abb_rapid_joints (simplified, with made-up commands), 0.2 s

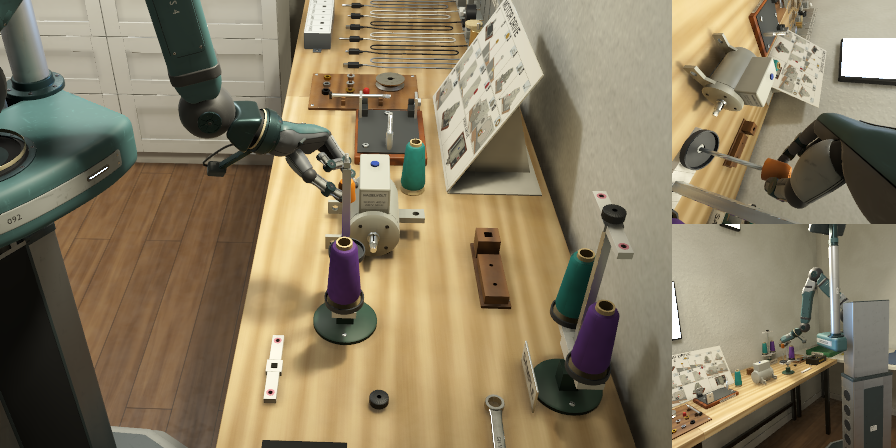R joints -49 31 140 -51 -60, 393 354 231, 75 7 -66, -6 100 4, 9, tips 16 31 124, 15 65 125, 6 45 62. Torso joints 762. Base. Camera 914 -401 848, -46 65 -60, 81 58 0
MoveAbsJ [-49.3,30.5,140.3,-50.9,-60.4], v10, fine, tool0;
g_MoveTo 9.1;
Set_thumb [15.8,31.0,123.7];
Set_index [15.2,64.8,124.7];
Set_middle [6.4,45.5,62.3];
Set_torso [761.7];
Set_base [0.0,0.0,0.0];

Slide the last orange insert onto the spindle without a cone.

MoveAbsJ [-49.3,30.9,140.2,-51.2,-60.4], v20, fine, tool0;
g_MoveTo 0.0;
Set_thumb [16.8,41.0,120.7];
Set_index [16.6,55.2,122.3];
Set_base [0.2,0.0,0.0];
